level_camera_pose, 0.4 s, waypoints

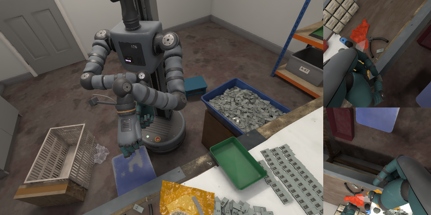R -162 533 372, -8 4 -100, 0 100 4, 5, tips 15 32 124, 16 61 125, 6 44 74, -10 40 66, -22 39 60. L -172 510 272, -1 100 -2, -6 1 100, 4, tips 18 -33 106, 18 -59 108, 6 -45 64, -10 -42 57, -22 -41 52. Camera 626, -9 74 66, 99 12 0
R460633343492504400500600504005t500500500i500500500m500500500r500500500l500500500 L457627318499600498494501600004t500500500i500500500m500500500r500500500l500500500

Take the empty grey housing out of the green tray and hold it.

R459633342489500401500600500005i500501500 L452628319500600499493501600000t500497499i501503498r501500500
